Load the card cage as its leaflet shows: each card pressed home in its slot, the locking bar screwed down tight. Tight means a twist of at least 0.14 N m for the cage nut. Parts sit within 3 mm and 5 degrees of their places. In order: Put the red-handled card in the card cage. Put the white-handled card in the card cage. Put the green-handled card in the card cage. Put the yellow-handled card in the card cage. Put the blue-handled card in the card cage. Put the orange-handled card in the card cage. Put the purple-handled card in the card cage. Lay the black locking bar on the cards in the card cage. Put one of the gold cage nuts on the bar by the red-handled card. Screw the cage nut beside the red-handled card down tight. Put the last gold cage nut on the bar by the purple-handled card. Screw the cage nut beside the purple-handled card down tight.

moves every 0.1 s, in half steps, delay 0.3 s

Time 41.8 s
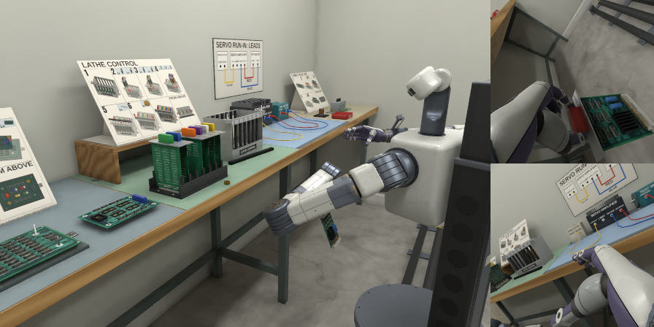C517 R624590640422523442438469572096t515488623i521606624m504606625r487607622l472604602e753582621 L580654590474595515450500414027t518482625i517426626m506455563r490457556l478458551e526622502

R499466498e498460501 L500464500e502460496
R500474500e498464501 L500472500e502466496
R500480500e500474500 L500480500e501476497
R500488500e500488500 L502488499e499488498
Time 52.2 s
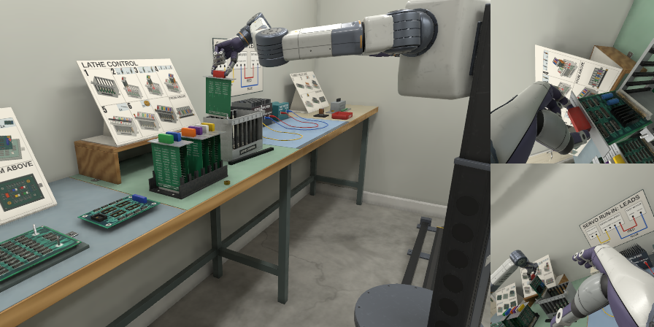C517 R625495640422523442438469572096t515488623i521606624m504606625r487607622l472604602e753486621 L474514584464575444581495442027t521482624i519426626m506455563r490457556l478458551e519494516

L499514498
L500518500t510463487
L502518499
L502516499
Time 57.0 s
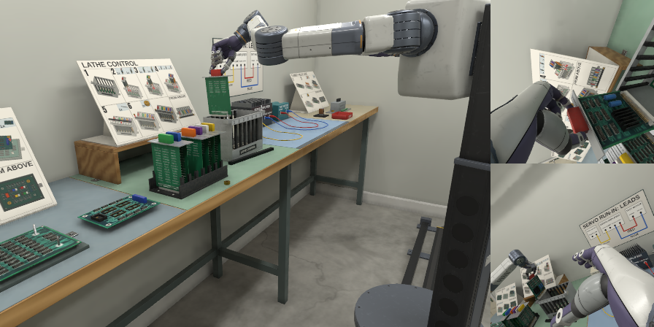C517 R624495640422523442438469572096t515488623i521606624m504606625r487607622l472604602e753486621 L472513582464574443579492439027t516481624i514425625m506455563r490457556l478458551e519493516

L505518504503494505500
L503520501
L500520500
L500516500
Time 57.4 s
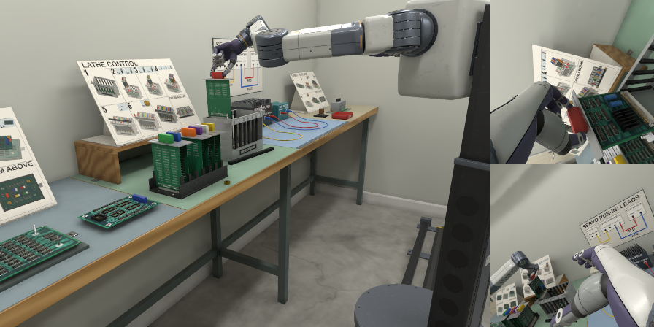C517 R625495640422523442438469572096t515488623i521606624m504606625r487607622l472604602e753486621 L473516584464574443583498445027t516481624i514425625m506455563r490457556l478458551e519495517

hold
hold
hold
L503516501t502458484i508543482
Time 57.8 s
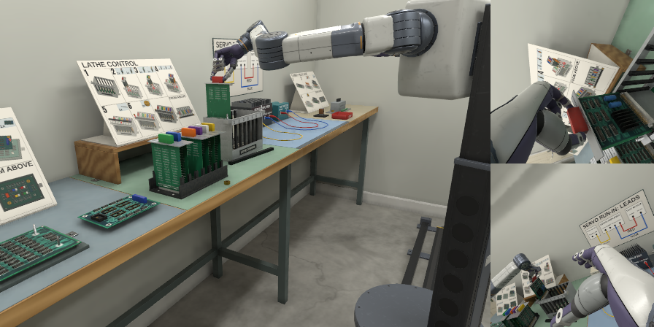C517 R624495640422523442438469572096t515488623i521606624m504606625r487607622l472604602e753486621 L473520584464574443583498445027t515481624i514425625m506455563r490457556l478458551e519497517

L502536503t502455481i508546479
L502558503t503454481i509547479
L501566502t502454481i508547478
L503578501i508549478
L502588499e506534494
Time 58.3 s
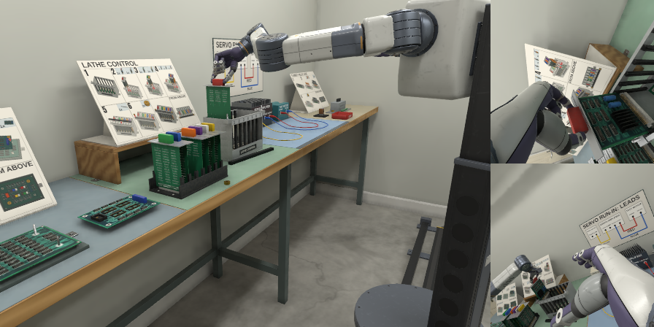C517 R625495640422523442438469572096t515488623i521606624m504606625r487607622l472604602e753486621 L474523584464574443583498445026t515481624i514425625m506455563r490457556l478458551e519498517

L497592499t504457482i509550478e506532494
L496578500e506526499
L498560501
L498542501
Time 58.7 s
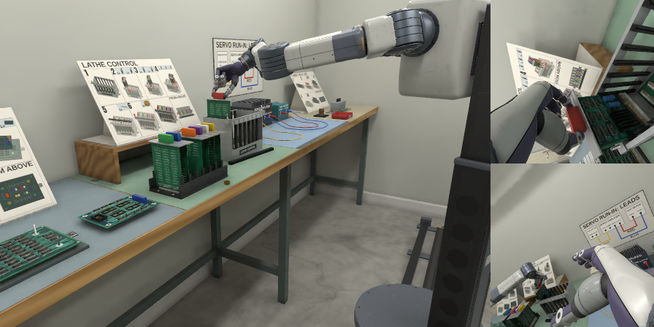C517 R625495639422523442438468572096t515488623i521606624m504606625r487607622l472604602e753486621 L474537584464574443584498445025t514478624i513422625m506455563r490457556l478458551e521505516

L497536502
L497540502
L497536502
L497538502
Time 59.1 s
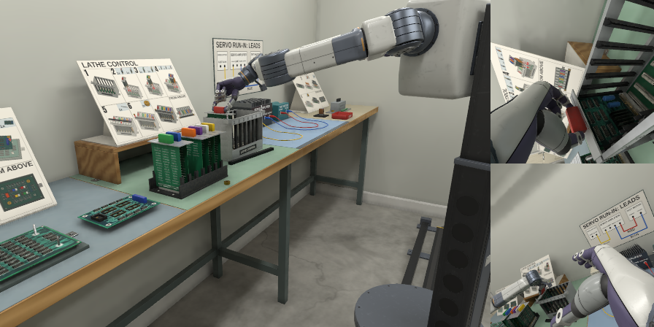C517 R625494639422523442438468572096t515488623i521606624m504606625r487607622l472604602e753485621 L474549584464574443584499445025t513479624i514423625m506455563r490457556l478458551e522510516

L496534500t507457481i509549479
L496526500
L494508501
L494492501
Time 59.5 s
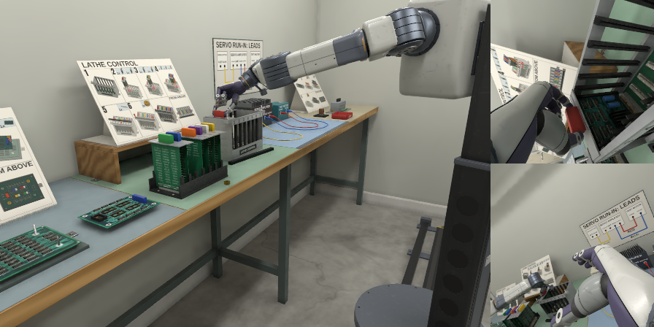C517 R626494639422522442438468572096t515488623i521606624m504606625r487607622l472604602e753485621 L474552584463574443584500446025t511478624i513423625m506455563r490457556l478458551e523511516

L494490501
L497492502
hold
hold
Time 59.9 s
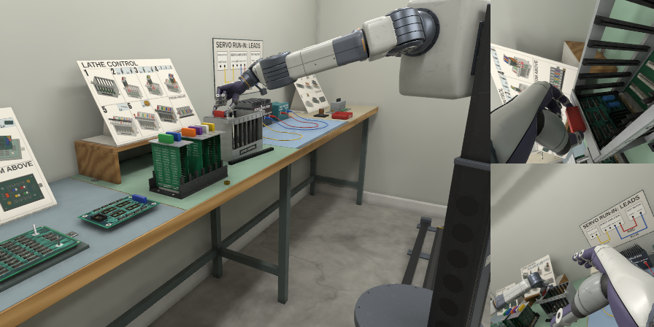C517 R625495639422523442438468572096t515488623i521606624m504606625r487607622l472604602e753486621 L474552584464574443584499446025t514478624i514422625m506455563r490457556l478458551e522511516

L498494504
Lt501476494i503527494
L496494505t500499500i500500501
L496484505t500502500i500497500
L497466502t500502500i500495500
L497448490t499511499i500489500m500501503r500501502l500501501
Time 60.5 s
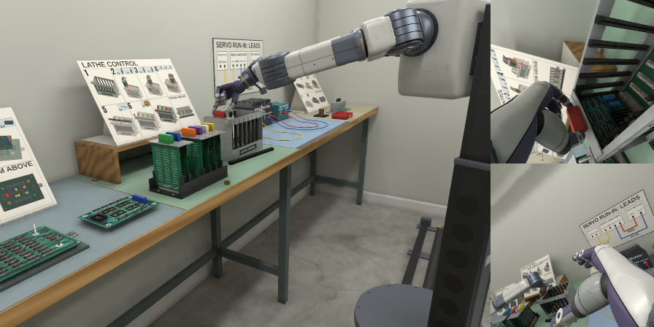C517 R625495640422523442438468572096t515488623i521606624m504606625r487607622l472604602e753485621 L474551584464574443583498445026t515480624i514423625m506455563r490457556l478458551e522510516

L491436470t499513499m500501507r500501504l501502505e484468470
L487448443t500510500i501496500m500502507l500501503
L481472414502498499500t500503500m500501507r500501506l501501505
L478492397t500499501r500501505l501501504
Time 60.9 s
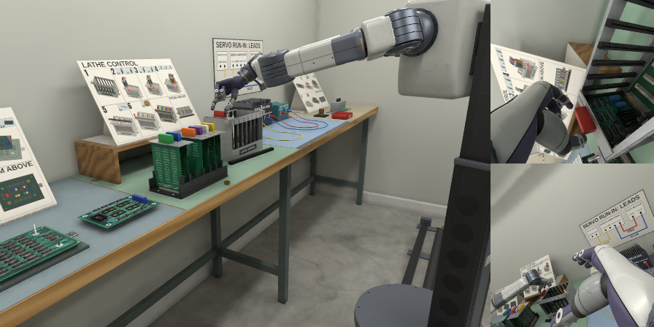C517 R625495640422523442438469572096t515488623i521606624m504606625r487607622l472604602e753485621 L473546584464574443583498445034t515485624i514417625m506455564r490458556l478458551e521508515

L476500391503498501500t500498500m500500503r500501505
L477500392r500500502l500501502
L478500392t500499500r500500502
L479500394502498499500l500500501
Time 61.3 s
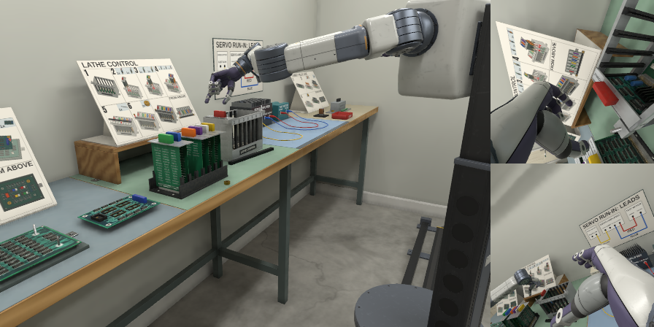C517 R625495640422523442438469572096t515488623i521606624m504606625r487607622l472604602e753486621 L470539569465574443584498445044t515494624i515413625m506457572r490459563l479460557e518504500

L479500394
L478512401m500500501
L482534415
L489554443503498501500
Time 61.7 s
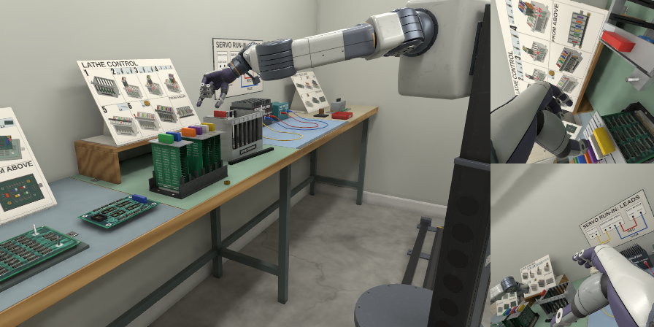C517 R625495640422523442438469572096t515488623i521606624m504606625r487607622l472604602e753486621 L466539547465575444584499446043t515493624i515413625m506457574r490459566l479461559e519502479

L494562474
L497556495500500500500
L500546500e499506505
L500530500e499502503
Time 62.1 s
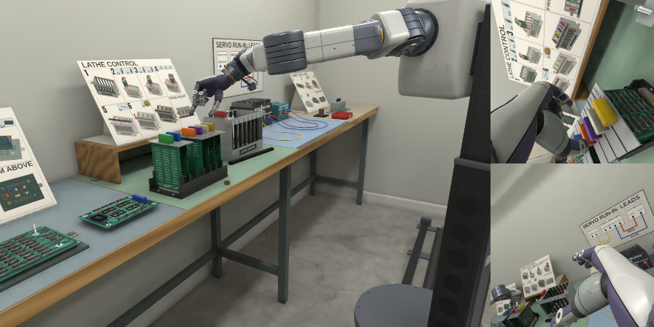C517 R625495639422523442438468572096t515488623i521606624m504606625r487607622l472604602e753486621 L462545530465576445585500447043t515493624i515413625m506457574r490459566l479461559e522498464

Le499502503
hold
hold
hold
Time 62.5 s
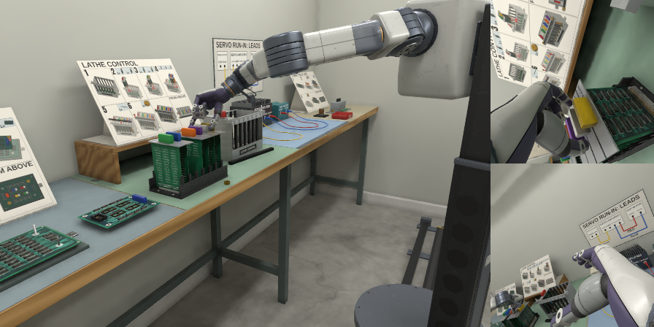C517 R625495640422523442438469572096t515488623i521606624m504606625r487607622l472604602e753486621 L462554529465576445585500447043t515493624i515413625m506457574r490459566l479461559e523500464

L503504498t500489500i500512500
L507506496t500488500
Lt500489500i500512500
Lt500491500i500505500
Lt501498499i501506499m500500499r500500499
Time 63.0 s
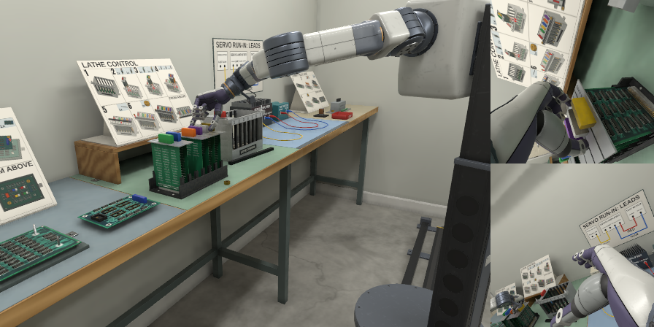C517 R625495640422523442438469572096t515488623i521606624m504606625r487607622l472604602e753486621 L462555529465576445585500447035t515488624i515420625m506457574r490459566l479461559e523500464

Lt501487498i502517497m500500497r500500497l500500498
Lt502476494i503527493l501500497
Lt502473493i504528492m500500497r500500497
Lt502470492i504530491m500500497r500500497l501499497
L500498500m500500497
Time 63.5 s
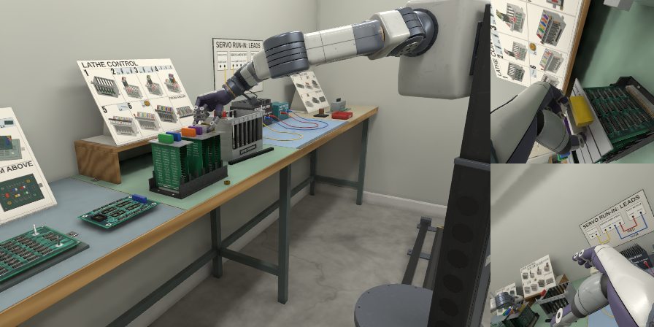C517 R625495640422523442438469572096t515488623i521606624m504606625r487607622l472604602e753486621 L463555529465576445584500447027t515483624i515425625m506457573r490459564l479461558e523500464

L502480499m500500497r500500497l500500498
L502458499m500500497r500500497l500500498
L502434499
L503418501m500500497r500499497l500499498
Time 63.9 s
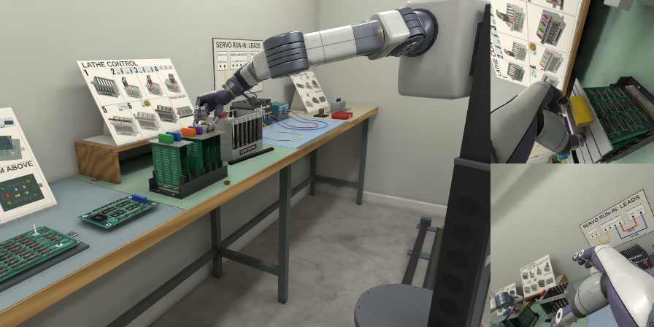C517 R625495640422523442438469572096t515488623i521606624m504606625r487607622l472604602e753486621 L463555528465576445585500447026t515482624i514426625m507457569r490459561l479460555e523500464

L503402501
L500394500
L500388500m500499498r499499499l500499499
L500388500
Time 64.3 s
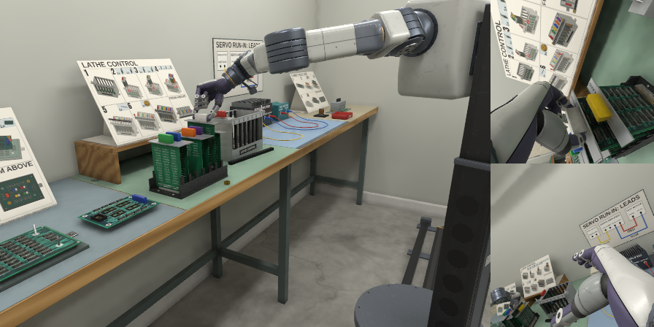C517 R625495640422523442438469572096t515488623i521606624m504606625r487607622l472604602e753486621 L463541528465576445584500446026t515482624i514426625m507457565r491459558l479460553e523496462

L502386503e492480514
L503394512m500499499r500499499e487478529
L512420547
L521456583
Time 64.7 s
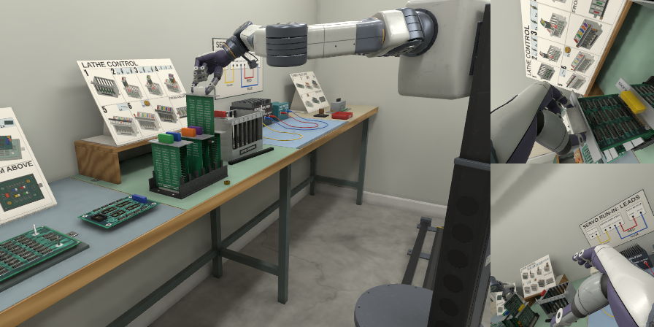C517 R625495640422523442438469572096t515488623i521606624m504606625r487607622l472604602e753486621 L463519528465576445584500446027t515482624i514426625m507456563r490458557l478459551e522492463

L526484606
L526496613
L527500612
L529500611
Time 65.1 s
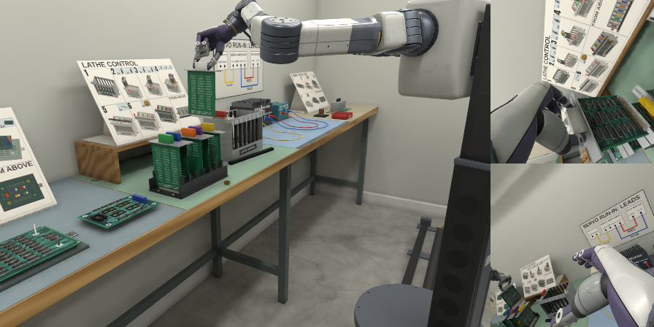C517 R625495639422523442438468572096t515488623i521606624m504606625r487607622l472604602e753486621 L465506536465576445584500446027t515482624i514426625m507455563r490457556l478458551e519491473

L531500610
L529500611
L526498610e514492606
L527502607e519486598
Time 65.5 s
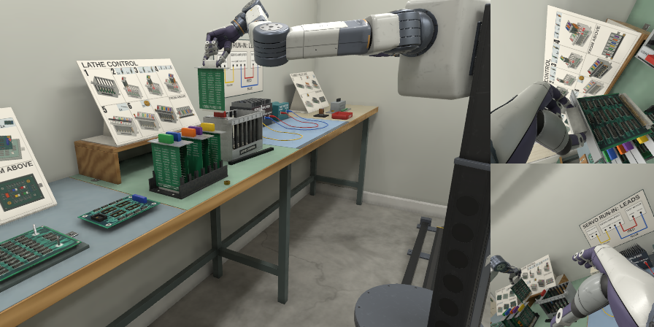C517 R625495640422523442438469572096t515488623i521606624m504606625r487607622l472604602e753486621 L471505562465576445585500447027t515482624i514426625m507455563r490457556l478459551e516493500

L523518589
L518536566
L510546536
L503544512t500471492
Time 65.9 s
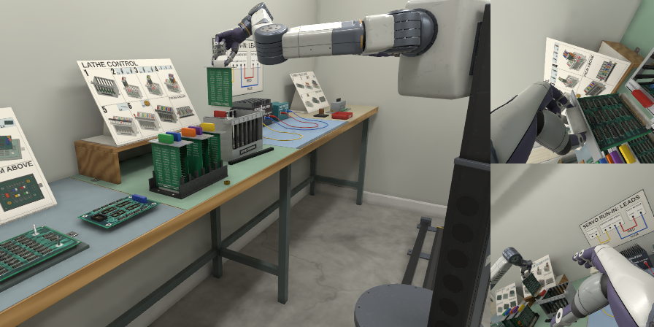C517 R624495640422523442438469572096t515488623i521606624m504606625r487607622l472604602e753486621 L477506584465576444585500447027t515482624i514426625m507455563r490457556l478459551e520491520

L499528498
L499510498
hold
hold
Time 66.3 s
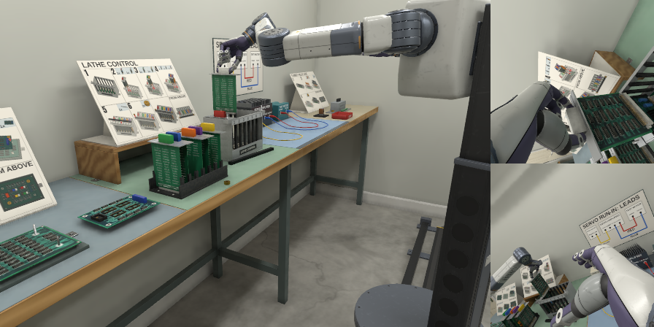C517 R625495640422523442438469572096t515488623i521606624m504606625r487607622l472604602e753486621 L479513590465575444585500447027t515482624i514426625m507455563r490457556l478459551e521494524

hold
L498506501
L496512505
L498518504
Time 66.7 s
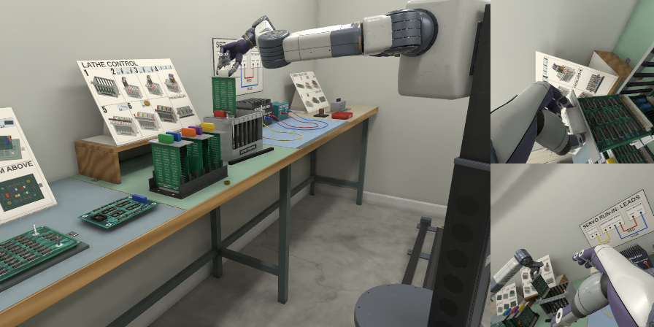C517 R625495640422523442438469572096t515488623i521606624m504606625r487607622l472604602e753486621 L478515590465576445585500447027t514482624i514426625m507455563r490457556l478459551e521495523

L499518503
L500520500
L500516500
L500510500
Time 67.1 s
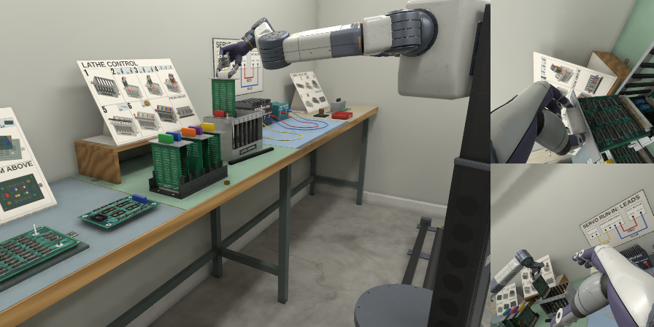C517 R625495640422523442438469572096t515488623i521606624m504606625r487607622l472604602e753486621 L478518591465576445585500447027t514482624i514426625m507455563r490457556l478459551e522497524

hold
hold
hold
L500516500t504459485i507541483
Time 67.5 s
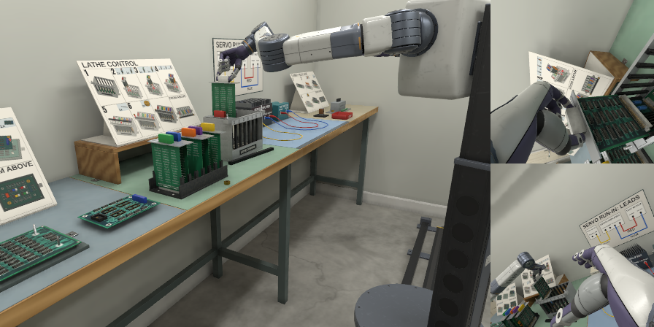C517 R625495640422523442438469572096t515488623i521606624m504606625r487607622l472604602e753486621 L478520591465576445585500447027t514482624i514426625m507455563r490457556l478458551e522498524

L499534498t505456483i508544481
L499556498t505455482i508546480
L499568498t504455482i507547479
L502580499i507547479
L502584499t504458484i507545481e505532497
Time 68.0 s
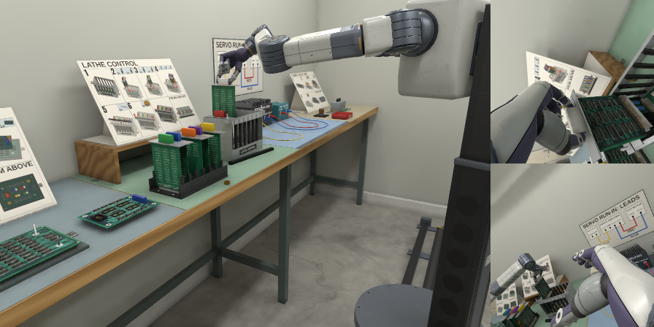C517 R625495640422523442438469572096t515488623i521606624m504606625r487607622l472604602e753486621 L478524591465576445585500447026t514481624i515425625m507455563r490457556l478458551e522499523

L501584502t505460485i507544482e507530496
L498574501t504461486i506543483
L501556502t504462487i506542484
L501542502t504463487i506540485
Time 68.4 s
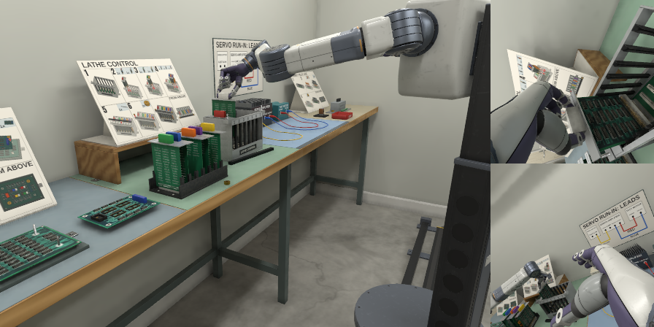C517 R625495640422523442438468572096t515488623i521606624m504606625r487607622l472604602e753486621 L478538591465575444585500447026t514480624i515424625m507455563r490457556l478459551e523506522

L501536502t504464488
L500544500498502497500
L498542501i507540486
L500538500i507539486
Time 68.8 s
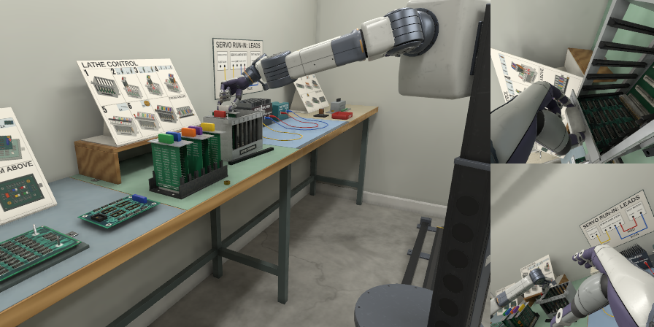C517 R625494639422523442438468572096t515488623i521606624m504606625r487607622l472604602e753485621 L478549591465575445585501447026t513481624i515425625m507455563r490457556l478459551e524510522

L500536500i507538487
L498526501t507465489
L497510499
L497492499
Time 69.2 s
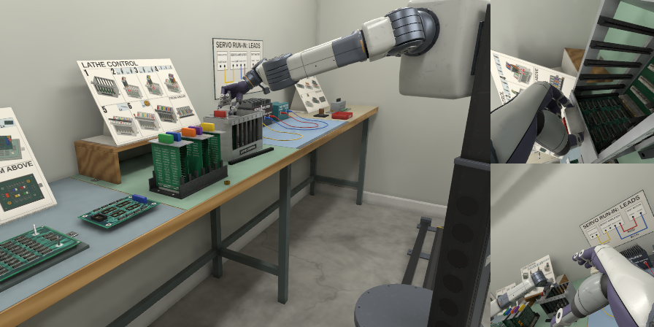C517 R626494639422522442438468572096t515488623i521606624m504606625r487607622l472604602e753485621 L478553591464575445585501447026t511480624i514424625m507455563r490457556l478458551e525513522

L497490499
hold
Lt503464489i506536488
hold
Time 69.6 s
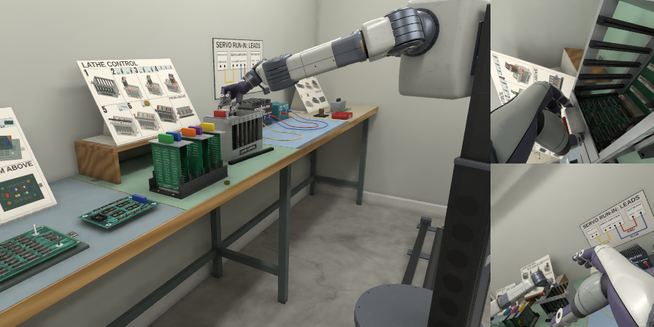C517 R625495639422523442438468572096t515488623i521606624m504606625r487607622l472604602e753486621 L478553591465575444585500447026t513481624i514425625m507455563r490457556l478458551e525512522

Lt501466490i504535488
Lt496482496i494520495
Lt495500500i493503499
Lt496502500i495498500
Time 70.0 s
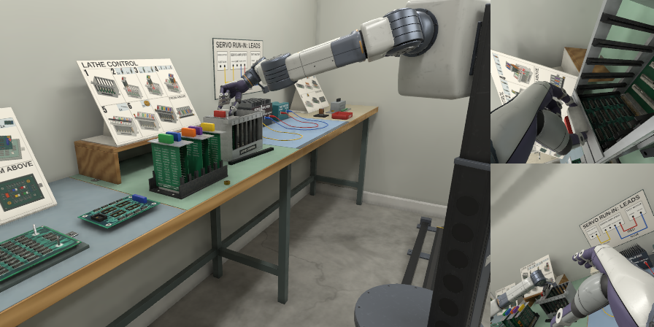C517 R625494639422523442438468572096t515488623i521606624m504606625r487607622l472604602e753486621 L477551590465575444585500447027t520482624i524426626m507455563r490457556l478458551e524512521

Lt499503500i499496500
L504498500t500510499i499489500m500501503r500501502l500501502
Lt500511499i498486499m500501506r500501504l500501504
Lt500507500i498492499l500501503
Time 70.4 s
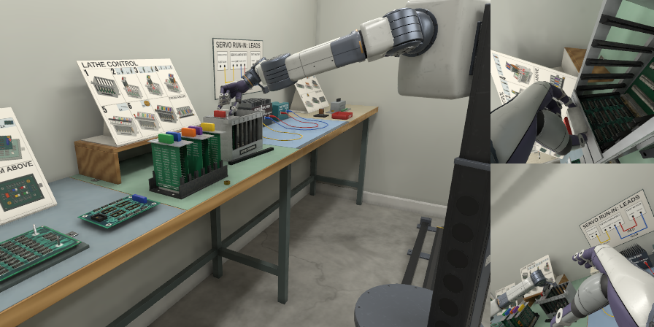C517 R624495640422523442438469572096t515488623i521606624m504606625r487607622l472604602e753486621 L477552591465575444585500447030t516485625i518424626m507455563r490457556l478458551e524512522

Lt499501500i498499499m500500506r500501506l501501505
L500488500i499502500m500500506
L500466500r500501505l501501504
L495446487r500500502l500500502
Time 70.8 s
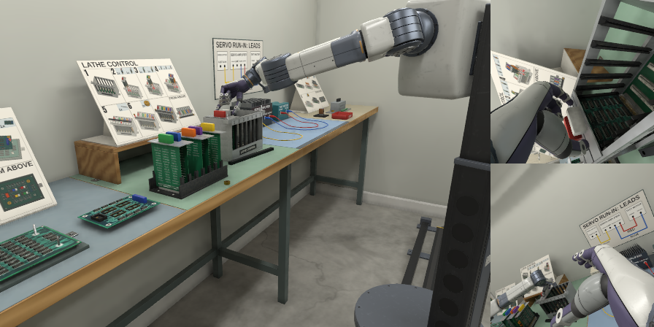C517 R625495640422523442438469572096t515488623i521606624m504606625r487607622l472604602e753486621 L478552591465575444584499446046t515494624i516411625m507456568r490458560l478460554e524512522

L485438463m500500501r500500502l500500501e478466464
L473448432
L462472406
L458494390
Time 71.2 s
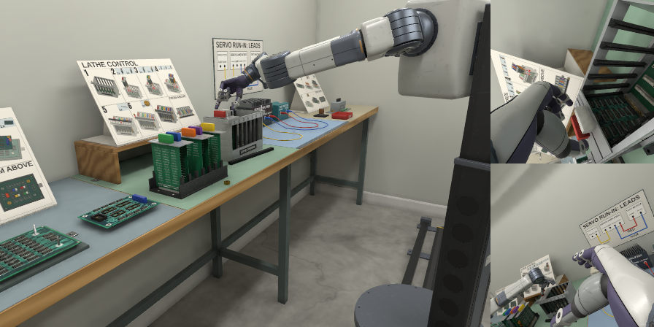C517 R625495640422523442438469572096t515488623i521606624m504606625r487607622l472604602e753486621 L478544589465576444584499446044t515493624i515413625m507456573r490459565l479461559e522508519

L456502387
L456502387
L457500386500498500500
L458500387
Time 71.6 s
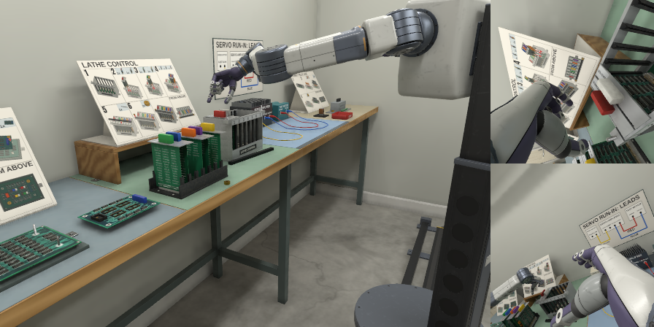C517 R625495640422523442438469572096t515488623i521606624m504606625r487607622l472604602e753486621 L470539570465576445584499446044t515493624i515413625m507456574r490459566l479461559e518505499

L456500387
L456500387e516468402
L456500387e518462410
L458500390
